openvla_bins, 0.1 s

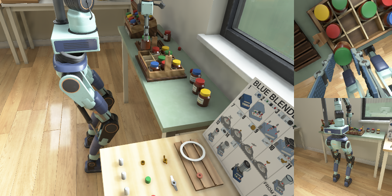R -5 -359 1194, -4 80 60, -1 60 -80, 42. Base. Camera 1395, 4 -80 -60

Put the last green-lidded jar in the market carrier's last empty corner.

128 134 132 128 128 128 55 128 128 128
